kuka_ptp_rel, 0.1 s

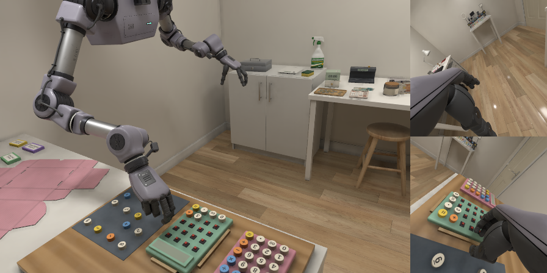R joints -14 33 95 10 -48 37, 407 -499 76, 0 0 -100, 91 -41 1, 27, tips 15 26 124, 22 68 126, 5 68 126, -11 40 66, -27 38 59. L joints -40 50 135 13 -55 42, 326 366 202, 0 0 -100, -100 0 0, 96, tips 15 12 123, 26 -105 124, 5 -106 125, -16 -106 122, -40 -102 103. Torso joints 692. Base. Camera 800 -1012 588, -39 82 -42, 91 40 -8

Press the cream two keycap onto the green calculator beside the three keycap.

R: PTP_REL {A1 -2.53, A2 2.94, A3 0.39, A4 4.48, A5 3.31, A6 -3.78}
L: PTP_REL {A1 -0.13, A2 0.20, A3 -0.01, A4 -0.06, A5 0.12, A6 0.22}
